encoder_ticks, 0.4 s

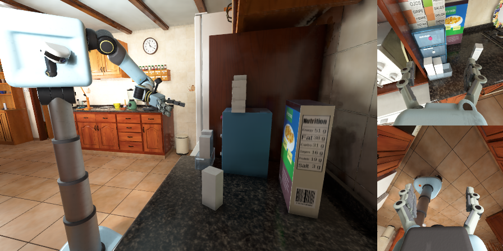R joints 29 0 86 0 -115 0, 515 -241 1099, 0 0 -100, 0 -100 0, 104. L joints -36 45 130 -35 -62 -104, 369 477 1167, 78 53 -33, 51 -85 -14, 104. Torso joints 702. Camera 1076 108 1257, -84 50 -21, 52 86 -3
2383,2048,3024,2048,738,2048,104,1640,2562,3531,1645,1347,864,104,702

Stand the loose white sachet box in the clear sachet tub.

2382,2049,3021,2049,742,2048,104,1640,2556,3529,1642,1351,862,104,673
